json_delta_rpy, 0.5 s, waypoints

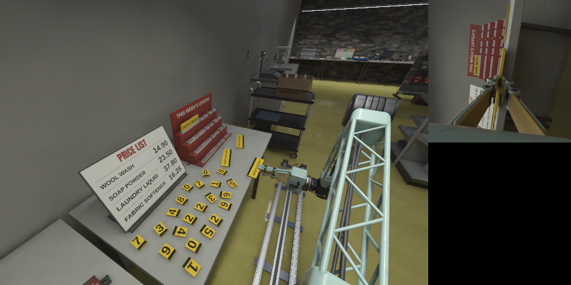R 669 -399 9, 77 63 0, 0 0 -100, 9. Base. Head -23 32. Camera 63 175 689, 78 -33 -53, -39 -92 0

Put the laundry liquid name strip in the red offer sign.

{"arm": {"position": {"x": 21.0, "y": 13.4, "z": 40.9}, "rotation": {"roll": -6.9, "pitch": -0.8, "yaw": 12.2}}, "base": {"forward": 0.2, "left": -0.2, "turn_left": 0.0}, "head": {"pan": 0.4, "tilt": 0.1}}
